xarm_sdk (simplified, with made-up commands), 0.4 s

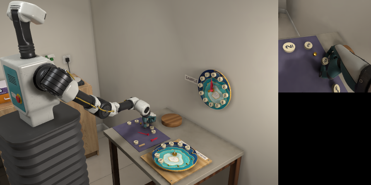R 632 -115 801, 0 1 -100, 94 34 0, 19, tips 17 23 107, 17 70 108, 7 43 74, -10 40 66, -22 39 59. Base. Camera -481 -1152 1729, 65 64 -41, 69 -72 -4
arm.set_servo_cartesian([632.4, -115.0, 801.0, 179.9, -0.3, 110.1])
arm.set_gripper_position(168)
arm.move_thumb(16.6, 22.8, 106.8)
arm.move_index(17.0, 70.2, 108.0)
arm.move_middle(6.6, 43.3, 74.4)
arm.move_ring(-9.9, 40.1, 66.1)
arm.move_little(-21.6, 38.8, 59.3)
base.move(0.0, 0.0, 0.0)

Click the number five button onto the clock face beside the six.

arm.set_servo_cartesian([632.5, -114.7, 801.1, 179.9, -0.3, 110.1])
arm.set_gripper_position(98)
arm.move_thumb(17.1, 27.1, 106.8)
arm.move_index(18.1, 62.3, 108.0)
arm.move_middle(6.6, 43.3, 73.7)
arm.move_ring(-9.9, 40.2, 66.2)
arm.move_little(-21.4, 38.8, 59.4)
base.move(0.1, 0.0, 0.0)
